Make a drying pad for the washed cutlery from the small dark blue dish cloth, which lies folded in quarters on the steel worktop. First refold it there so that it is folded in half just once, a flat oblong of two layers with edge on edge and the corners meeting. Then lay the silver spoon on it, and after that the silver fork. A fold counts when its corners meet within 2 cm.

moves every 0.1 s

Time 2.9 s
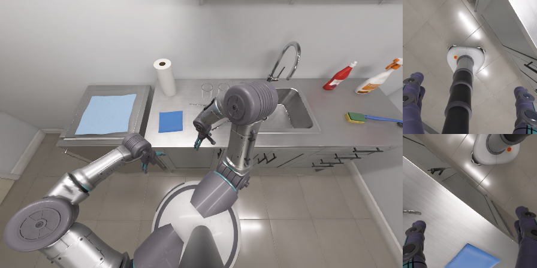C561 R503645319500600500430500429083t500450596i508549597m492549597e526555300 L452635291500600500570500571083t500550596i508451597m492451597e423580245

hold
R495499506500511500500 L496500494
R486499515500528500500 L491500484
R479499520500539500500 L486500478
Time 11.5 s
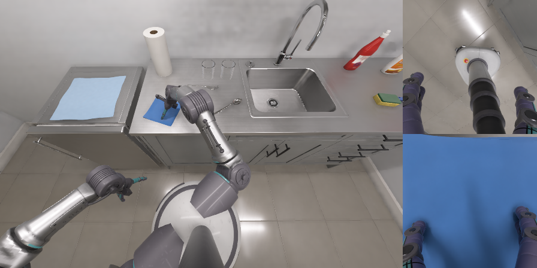C561 R452645366456589512518496598083t500450596i508549597m492550597e497581319 L437635266500600500570500571083t500550596i508451597m492451597e409580219

R502500495499472498500
R501500495500472498500t500500501
R500501495500472498500
R500501496500473498500
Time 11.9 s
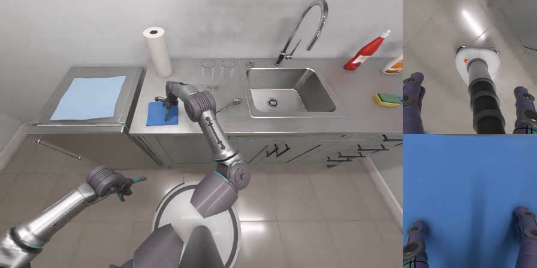C561 R452645363457590493476496597083t500450596i508549597m492549597e499585323 L437635266500600500570500571083t500550596i508451597m492451597e409580219

R500501498500481498500
Rm500499500
Rt500501500
hold
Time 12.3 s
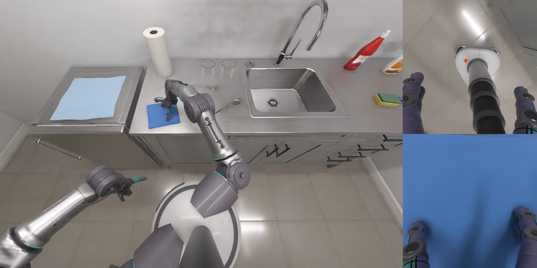C561 R452645363460591488465497594083t500450596i508549597m492549596e498589324 L437635266500600500570500571083t500550596i508451597m492451597e409580219

R500500500t500502500i500499500m500498501
R500492499502503499500t500505500i500496500m500495501
R500483499506506497500t500508500i500492500m500491500
R499479499511513493500t500510500i500490500m500489500
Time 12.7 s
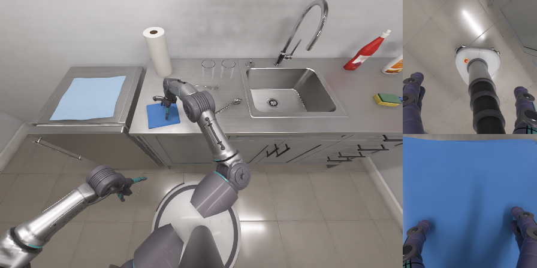C561 R452641363462593496471493595075t500456596i508543597m492542597e498585322 L437635266500600500570500571083t500550596i508451597m492451597e409580219

R498480498516520490500t500510500i500490500m500489500
R495487492520523488500t500508500i500490500m500490500
R491494485521523488500t500507500i500489500m500489500
R486498478519521489500t500505500i500489500m500489500
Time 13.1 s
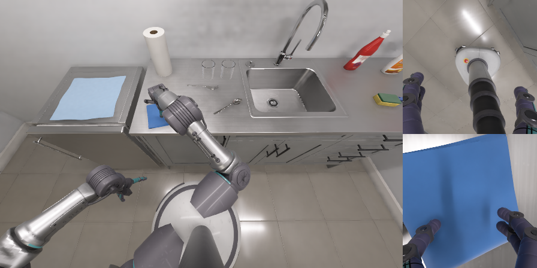C561 R449636359483593532499468595052t500466597i508530597m492529597e488575306 L437635266500600500570500571083t500550596i508451597m492451597e409580219

R481499473516518490500t500506500i500489500m500489500e465508452
R479500469513516491500t500507500i500496500m500495500e477508465
R477502464513516491500t500508500i500495500m500495500e489506481
R473501460514516492500t500508500e493508493
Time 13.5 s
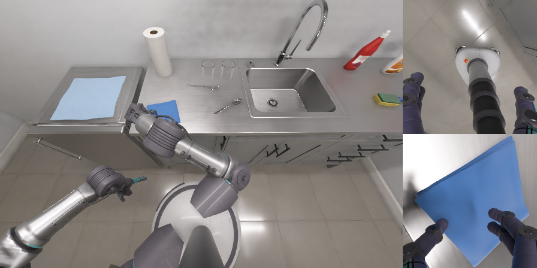C561 R440637345506586551515448584036t500474597i508523597m492522597e477578290 L437635266500600500570500571083t500550596i508451597m492451597e409580219

R472499461514515493500t500503499i500493499m500494499e490516500
R482498476510510496500t500516495i500484496m500485496e492514502
R494498492t500502500i500499500m500499500
R500499499501501500500i500504501m500504501
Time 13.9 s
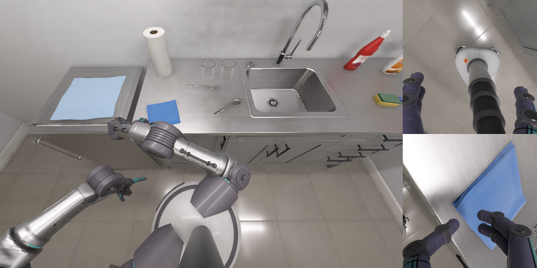C561 R434636336516579559521438576020t500483595i508514596m492514596e475582290 L437635266500600500570500571083t500550596i508451597m492451597e410580219

hold
R500501500500501500500
R501507501505504498500m500502500
R502514501511508497500e493517506
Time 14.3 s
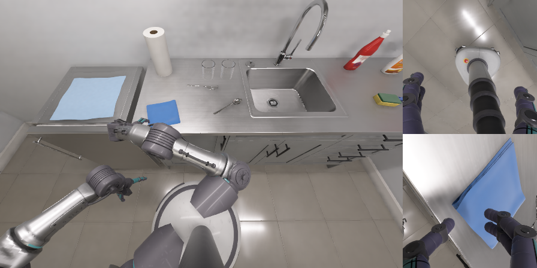C561 R434638336521575563523434571029t500479596i508519597m492519597e474584290 L437635266500600500570500571083t500550596i508451597m492451597e409580219

R502514501509507497500e495517509
R502511503e498511507
R502506505e499506507
R502502507e500503508
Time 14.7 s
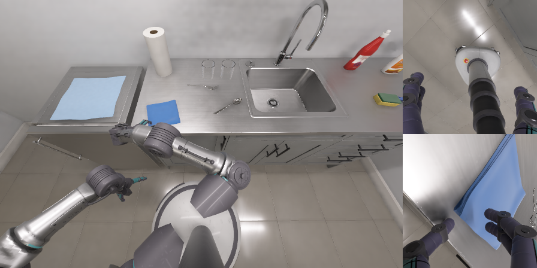C561 R435642338525571566525430566029t500479596i508520597m492520597e473589293 L437635266500600500570500571083t500550596i508451597m492451597e410580219

R502500509e502502508
R502500510e503502508
R503499509e502501508
R504498508e503499508
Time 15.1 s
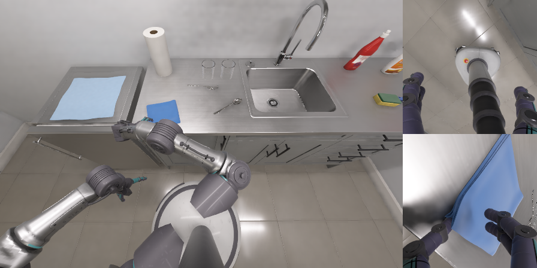C561 R436642342525571566525430567029t500479596i508520597m492520597e474590297 L437635266500600500570500571083t500550596i508451597m492451597e410580219

R505497508e504498508
R504497508e503499507
R504497508e503499507
R504497508e504498507
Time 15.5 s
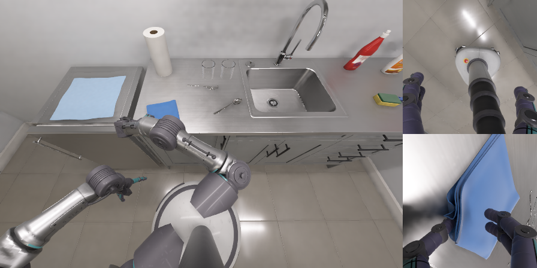C561 R438641346525571566525430567029t500479596i508520597m492520597e475589300 L437635266500600500570500571083t500550596i508451597m492451597e410580219

R503498505e503499505
R502499501
hold
hold
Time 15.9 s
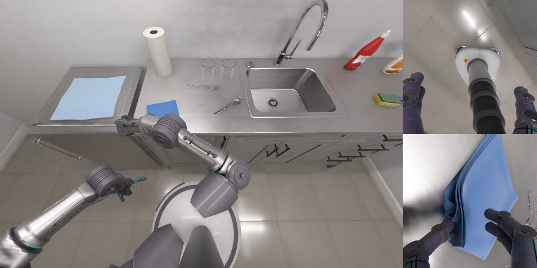C561 R438640346525571566525430567029t500479596i508520597m492520597e476588301 L437635266500600500570500571083t500550596i508451597m492451597e410580219

R498500497501500500500
R496501494
R496501492
R496501492
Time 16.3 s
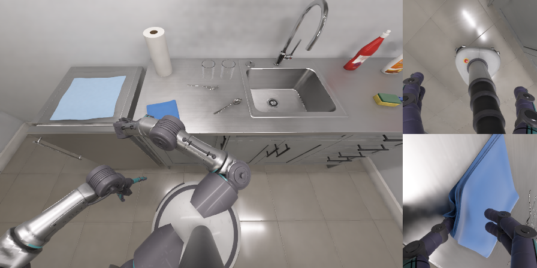C561 R437641344525571566525429566029t500479596i508520597m492520597e475589300 L437635266500600500570500571083t500550596i508451597m492451597e410580219

R496501492
R496501491e498502499
R497500491e499501500
R498500491e498501499
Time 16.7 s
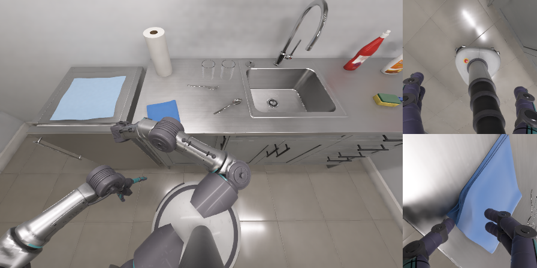C561 R435641340525571566525429566029t500479596i508520597m492520597e474590299 L437636266500600500570500571083t500550596i508451597m492451597e409580219

R498500490e499500498
R498499490e499500499
hold
R500500498
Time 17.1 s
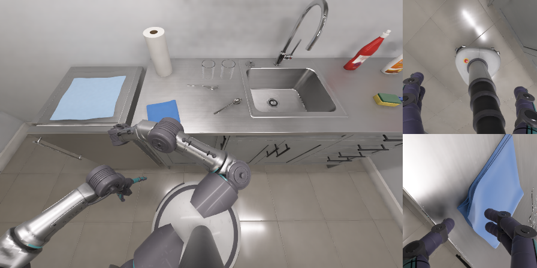C561 R435641337525571566525429566029t500479596i508520597m492520597e474589298 L437635266500600500570500571083t500550596i508451597m492451597e410580219

hold
hold
R502498503
R503497506
R503498508
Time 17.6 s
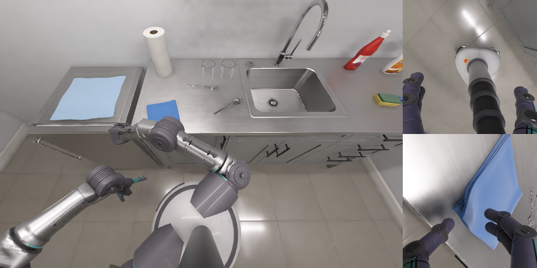C561 R435641339525571566525429566029t500479596i508520597m492520597e475589299 L437635266500600500570500571083t500550596i508451597m492451597e410580219

R503498508
R503499508
R504499508
R504498508
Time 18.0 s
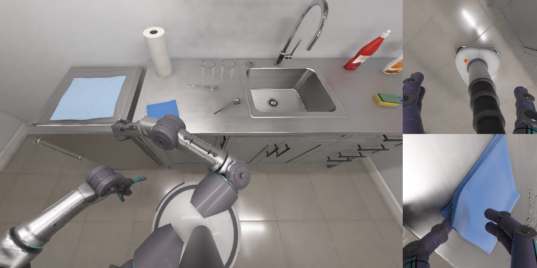C561 R437640342525571566525429566029t500479596i508520597m492520597e476589300 L437635266500600500570500571083t500550596i508451597m492451597e410580219

R504497507
R504497507
R504497507
R504497507
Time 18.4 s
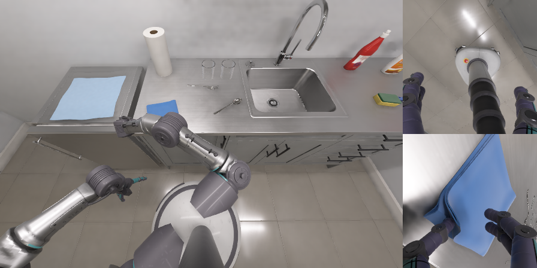C561 R438639345525571566525429566029t500479596i508520597m492520597e477588302 L437635266500600500570500571083t500550596i508451597m492451597e410580219

R503497507
R502498504
hold
hold
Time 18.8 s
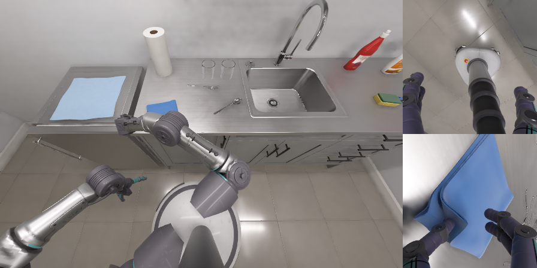C561 R439638347525571566525429566029t500479596i508520597m492520597e478587303 L437635266500600500570500571083t500550596i508451597m492451597e410580219

R501501501493503503500
R501502502486506506500t500503500i500498500m500498500
R501503502484504507500t500506500i500494500m500495500
R501503501485501506500m500495500
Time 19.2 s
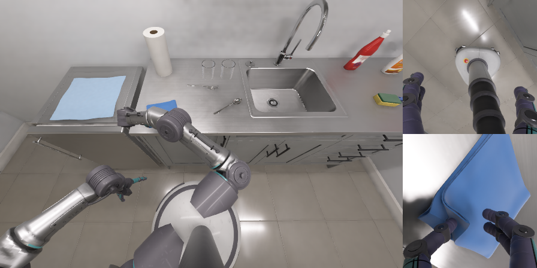C561 R439640347522583551534445576023t500483596i508516597m492517597e480588307 L437635266500600500570500571083t500550596i508451597m492451597e410580219

R500503500487500505500t500506500i500494500m500495500
R499503499490500504500t500506500i500494500m500495500
R499502498494500503500t500506500i500494500m500495500
R500501498497500502500t500506500i500494500m500495500
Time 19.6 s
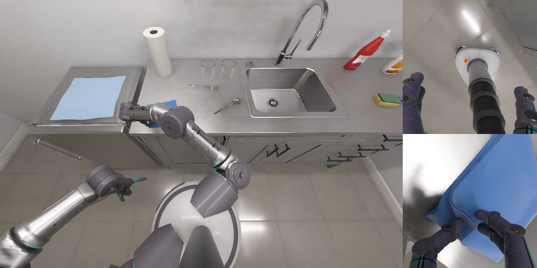C561 R439641347517590540536457583010t500490596i508510597m492512597e482589310 L437635266500600500570500571083t500550596i508451597m492451597e410580219

R500501497t500506500i500494500m500494500
R499501497t500506500i500494500m500494500
R498501497t500506500i500494500m500494500
R499501497t500506499i500493499m500494499
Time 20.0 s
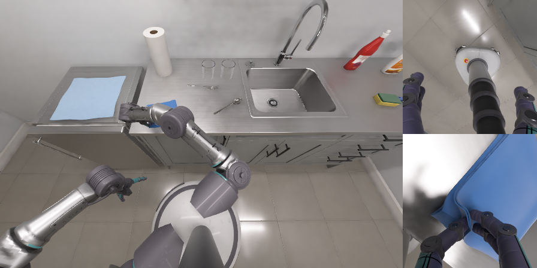C561 R438642345517590539537457583000t500495597i508505598m492506598e482589310 L437635266500600500570500571083t500550596i508451597m492451597e410580219

R500501498t500507499i500493499m500493499
R500500500500501500500t500505498m500493499
R503497504499503500500t500503498i500493498m500493499
R507495509499505500500t500508497i500493497m500495498
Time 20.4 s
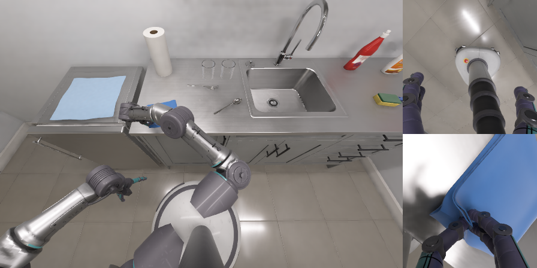C561 R439641346518591538539458582000t500494598i508503599m492503598e482589310 L437635266500600500570500571083t500550596i508451597m492451597e410580219

R509494512499506500500t500514493i500489494m500492495
R509493512499506500500t500519490i500486492m500489493
R508493512500506501500t500519489i500485492m500487493
R508494511500506501500
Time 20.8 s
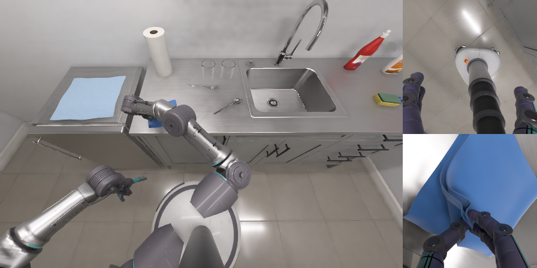C561 R443638352520591536546459578000t500496597i508503598m492503597e483589312 L437635266500600500570500571083t500550596i508451597m492451597e410580219

R505496507
hold
hold
hold
R510497509497504503500
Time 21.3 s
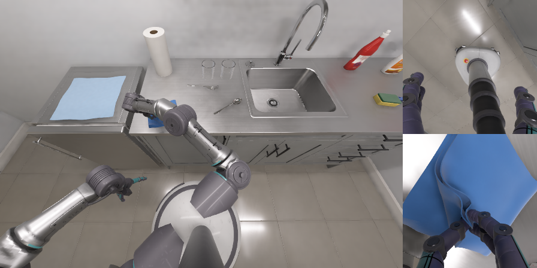C561 R444638353521591535548459578000t500496597i508503598m492503597e483590312 L437635266500600500570500571083t500550596i508451597m492451597e410580219

R520494519494507507500
R525494523493508508500e525496521
R526494521493508508500
R527495519492509508500
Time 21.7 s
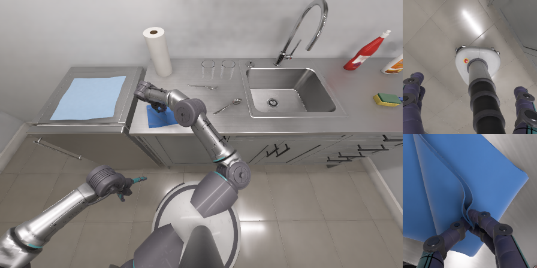C561 R453636361514596524560472575000t500496597i508503598m492503597e493588320 L437635266500600500570500571083t500550596i508451597m492451597e409580219

R528496516491510508500
R532497512491511507500
R537497507490511506500
R539498502491511505500
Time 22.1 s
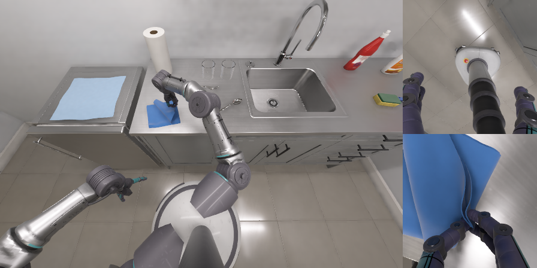C561 R467635366506599509573489567000t500496597i508503598m492503597e505586326 L437636266500600500570500571083t500550596i508451597m492451597e409580219

R539500500493511505500
R538502498494510505500
R538504496496509505500
R536505495497509505500
